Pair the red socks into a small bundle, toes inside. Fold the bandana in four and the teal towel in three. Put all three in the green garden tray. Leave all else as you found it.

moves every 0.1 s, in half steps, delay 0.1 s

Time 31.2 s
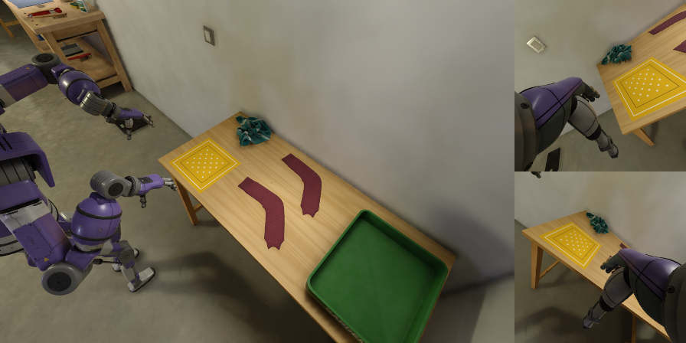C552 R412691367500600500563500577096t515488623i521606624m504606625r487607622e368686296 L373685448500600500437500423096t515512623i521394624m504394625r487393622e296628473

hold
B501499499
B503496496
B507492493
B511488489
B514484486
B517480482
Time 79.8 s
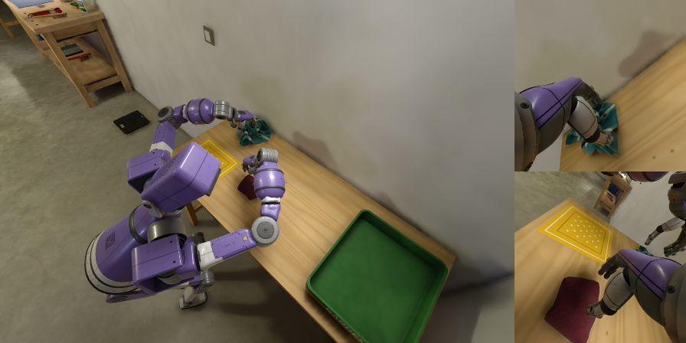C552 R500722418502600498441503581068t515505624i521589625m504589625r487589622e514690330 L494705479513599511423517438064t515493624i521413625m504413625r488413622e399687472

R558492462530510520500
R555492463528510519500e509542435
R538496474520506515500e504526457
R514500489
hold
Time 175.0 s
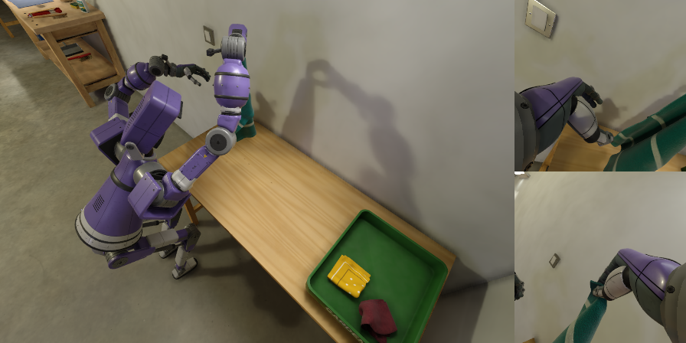C552 R482606488502577564503436577000t516539625i516555626m504550626r487547622e473645396 L436663521581542459455500411064t515492624i521414625m504413625r487414622e323685512

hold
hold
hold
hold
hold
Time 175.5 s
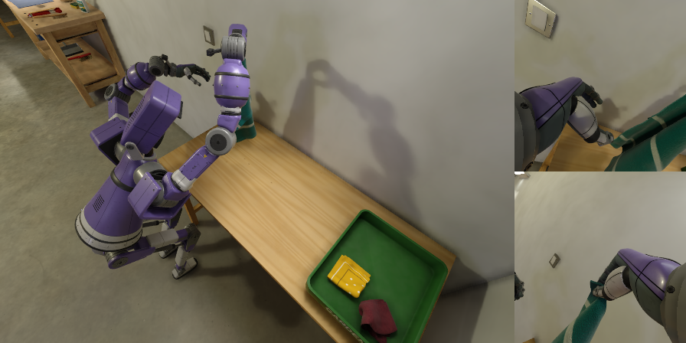C552 R482606488502577564503436577000t516539625i516555626m504550626r487547622e473645396 L436663521581542459455500411064t515492624i521414625m504413625r487414622e323685512

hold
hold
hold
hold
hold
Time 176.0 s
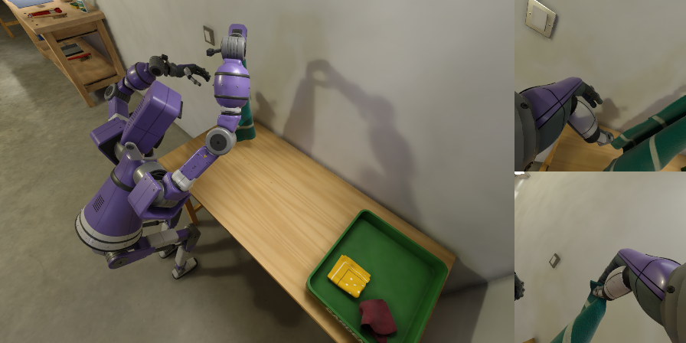C552 R482606488502577564503436577000t516539625i516555626m504550626r487547622e473645396 L436663521581542459455500411064t515492624i521414625m504413625r487414622e323685512

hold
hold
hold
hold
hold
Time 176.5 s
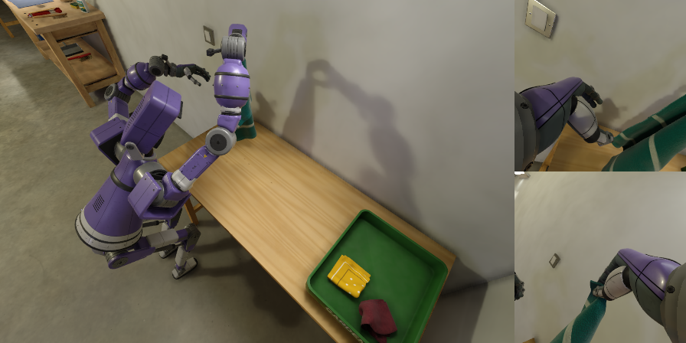C552 R482606488502577564503436577000t516539625i516555626m504550626r487547622e473645396 L436663521581542459455500411064t515492624i521414625m504413625r487414622e323685512

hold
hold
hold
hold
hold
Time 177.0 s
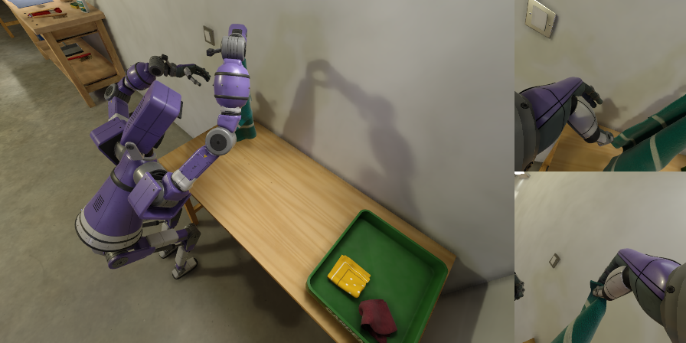C552 R482606488502577564503436577000t516539625i516555626m504550626r487547622e473645396 L436663521581542459455500411064t515492624i521414625m504413625r487414622e323685512

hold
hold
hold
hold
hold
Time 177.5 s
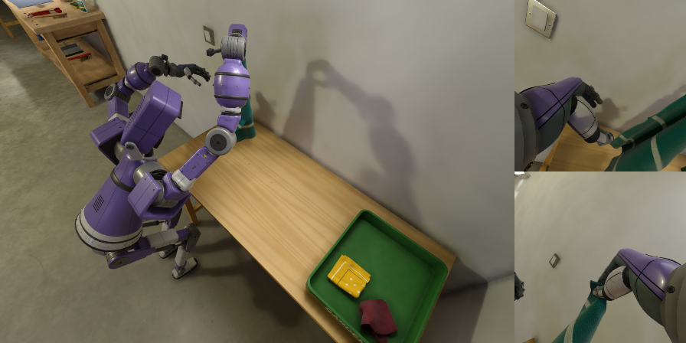C552 R482606488502577564503436577000t516539625i516555626m504550626r487547622e473645396 L436663521581542459455500411064t515492624i521414625m504413625r487414622e323685512

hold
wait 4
B500499500
B499497500
B498494501
B497490501
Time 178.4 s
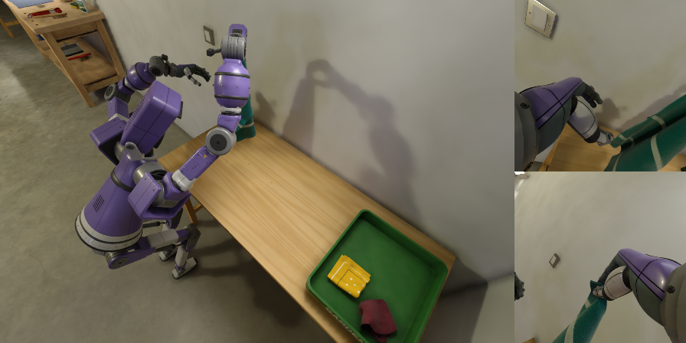C552 R482606488502577564503436577000t516539625i516555626m504550626r487547622e474645396 L436663521581542459455500411064t515492624i521414625m504413625r487414622e323685512

B497486501
B496483501
L503500499 B495480502
B494477502
B493474502
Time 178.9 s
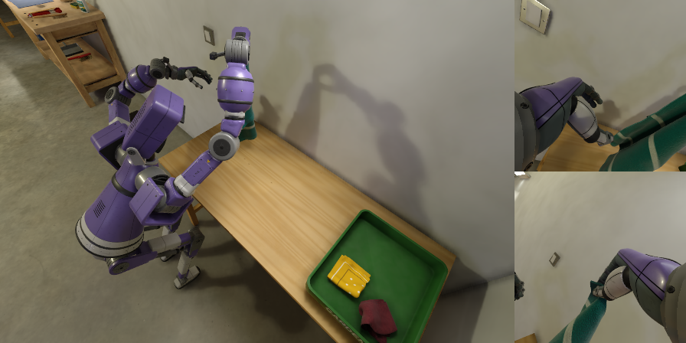C552 R485606481502577564502436577000t516539625i516555626m504550626r487547622e477645390 L439663514581542459455500411064t515492624i521414625m504413625r487414622e326685505

B492472502
B492470502
B492467502
B491465503
B490464503
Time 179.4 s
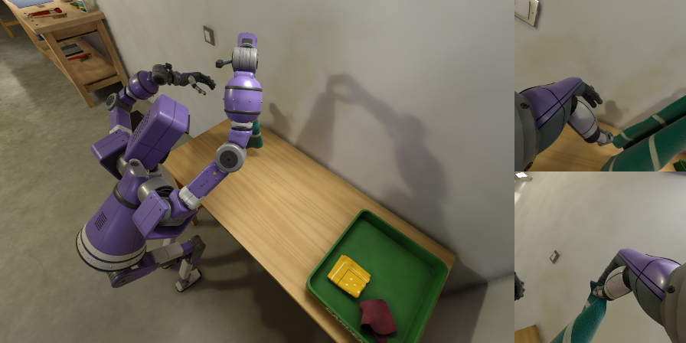C552 R492606469502577564502436577000t516539625i516555626m504550626r487547622e485645377 L445663501582542460456500410064t515492624i521414625m504413625r487414622e333685491

B490462503
B490461503
B490460503
B490460503
B489459503
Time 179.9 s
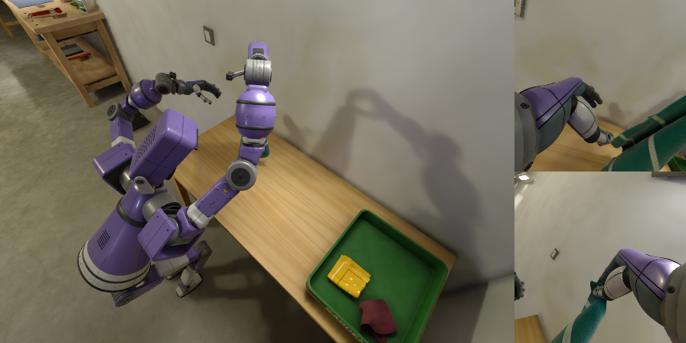C552 R501606452501577564501436577000t516539625i516555626m504550626r487547622e495645360 L454663484582542461457500410064t515492624i521414625m504413625r487414622e341685472

B489459504
B489460504
B490460503
R499500502 B490460503
B490462503
